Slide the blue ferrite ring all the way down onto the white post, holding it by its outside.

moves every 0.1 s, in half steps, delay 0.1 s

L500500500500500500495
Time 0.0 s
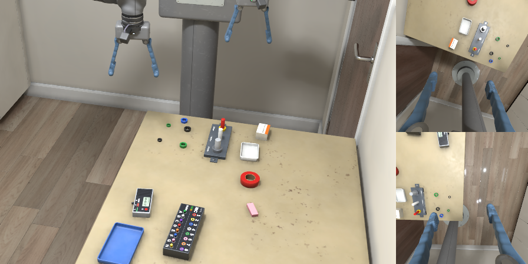C535 R462705620500600500400500498124e403651677 L553691661500600500400500497124e634644674

L494506500
L483518498500500500482
L466538494
L444558491498500500484
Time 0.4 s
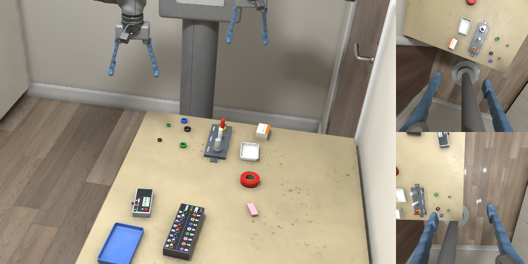C535 R462705620500600500400500498124e403651677 L552692661500600500400500497107e633644673

L427576489
L416588486498500500484
L412594485498500500500
L410596486498500500483
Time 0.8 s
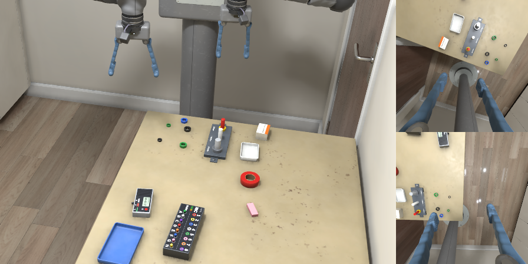C535 R462705620500600500400500498124e403651677 L539706658500600500400500497076e623650665

L408596486
L408596486496500501484e415566464
L408596486
L408596486497500503494
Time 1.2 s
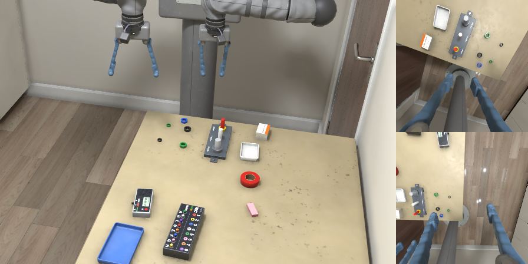C535 R462705620500600500400500498124e403651677 L523723656501600499400501497045e608660657

L412598485
L416602486
L431606488496500501500
L446612491e448574505
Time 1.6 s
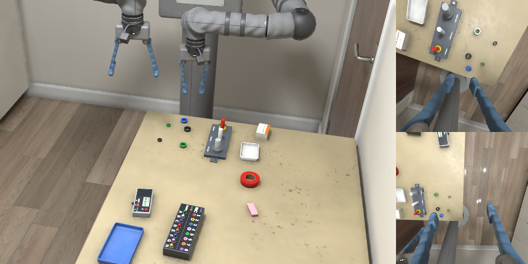C535 R462705620500600500400500498124e403651677 L508740653501600498400501497040e593671653

L467606494
L485596498
L496572499497500503500
L500550500
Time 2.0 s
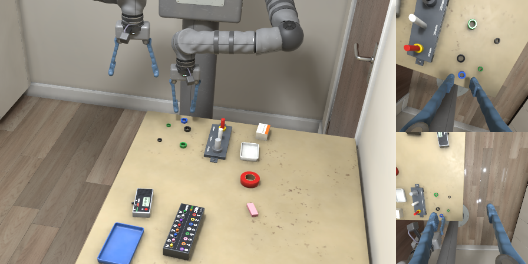C535 R462705620500600500400500498124e403651677 L502758652501600497400501497040e585682654

L502528500
L500516498
hold
hold
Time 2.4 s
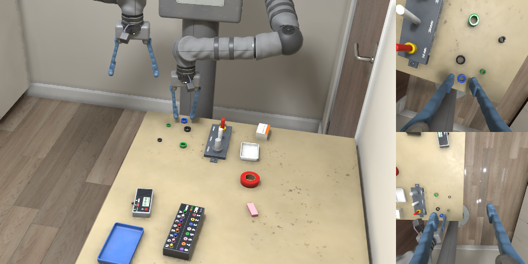C535 R462705620500600500400500498124e403651677 L502763652500600496400500498040e585686655

L500500500
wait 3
L501504498
L503508495
L503512495
L503512495
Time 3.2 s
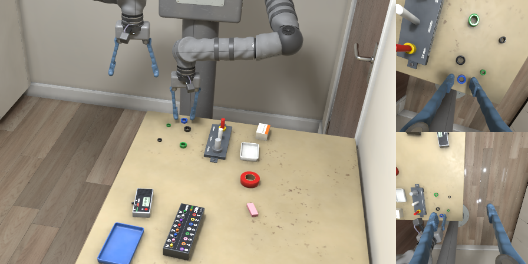C535 R462705620500600500400500498124e403651677 L502764652500600496400500497040e585687655

L501512496
L501512498
L500512500
L500512500
